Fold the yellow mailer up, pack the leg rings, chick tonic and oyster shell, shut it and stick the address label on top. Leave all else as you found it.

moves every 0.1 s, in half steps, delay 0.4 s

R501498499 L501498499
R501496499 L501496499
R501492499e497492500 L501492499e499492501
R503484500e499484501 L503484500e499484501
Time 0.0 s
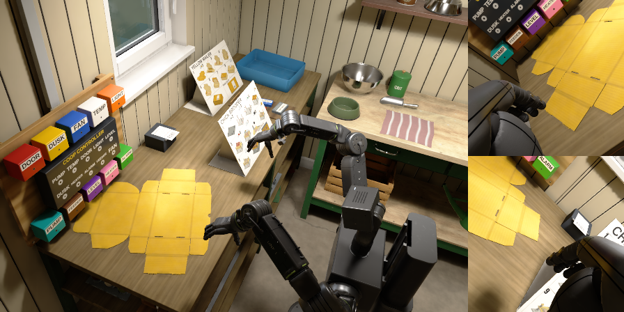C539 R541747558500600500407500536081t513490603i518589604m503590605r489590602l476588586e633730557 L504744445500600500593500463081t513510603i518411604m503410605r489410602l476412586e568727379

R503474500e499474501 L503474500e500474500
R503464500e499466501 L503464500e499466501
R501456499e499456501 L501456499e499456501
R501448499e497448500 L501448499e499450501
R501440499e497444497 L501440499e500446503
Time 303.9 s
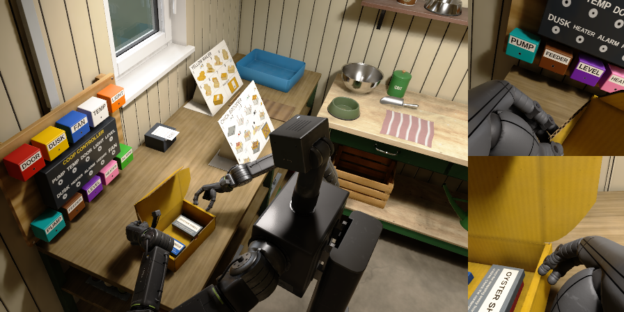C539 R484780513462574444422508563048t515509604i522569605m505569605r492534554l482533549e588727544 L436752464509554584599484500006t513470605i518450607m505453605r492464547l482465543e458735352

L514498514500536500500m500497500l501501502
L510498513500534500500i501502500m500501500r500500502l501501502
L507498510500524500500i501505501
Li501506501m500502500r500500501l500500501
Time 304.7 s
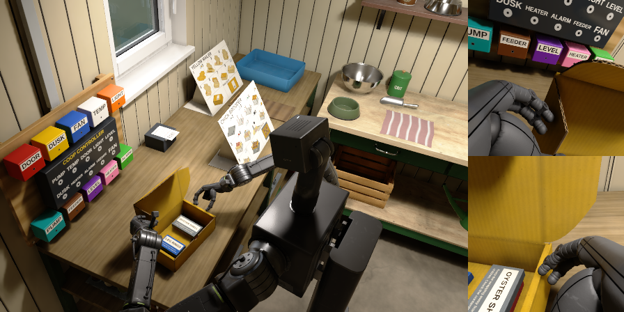C539 R484780512462574444422508563048t515509604i522569605m505569605r492534554l482533549e588727544 L442751467537554576593483467031t512481605i520435604m505440605r492466555l483468549e457729351

Li499503500
hold
L493500496501504499500t500505500i500495500m500495500
L482500487499508496500t500510500i500488500m500490500
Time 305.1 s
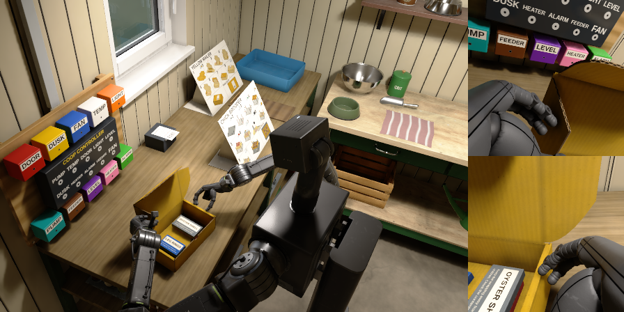C539 R484780512462574444422508563048t515509604i522569605m505569605r492534554l482533549e588727544 L442751467537554575593483466028t512481605i521441606m505440605r492466555l482468550e456728351

L461502477497512494500i500486500
L441502471496514493500i500488500
R503506500 L432506466497512491500i500492499
R508492509 L438510460499510493500i500498500
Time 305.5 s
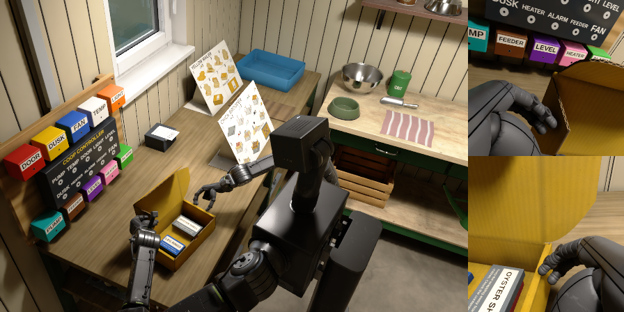C539 R484780512462574444422508563048t515509604i522569605m505569605r492534554l482533549e588727544 L442751467539554575592483465031t512483605i520440605m505438605r492466555l482468550e456728351

R513474530499502499500 L464522446499506496500i500503500
R514452557492504500500i498500500 L503538432496504501500
R514434579483504503500t500499500m500501500r500500501l500500501 L539554437493504510500i500503500
R511428593479506504500t500499500 L558564462487508521500
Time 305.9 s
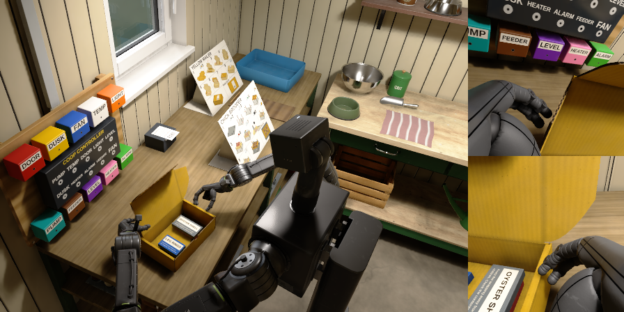C539 R484780513462574444422508563048t515509604i522569605m505569605r492534554l482533549e588727544 L433752462546553571588478459050t512491605i520426605m505430605r492466555l482468550e456724349

R499424599476508504500 L562572495481512530500
R484424597475508505500 L561576519477514534500
R465424587475508505500 L556574532480512531500e493542532
R450422575477508505500 L551566537487508524500e493544538
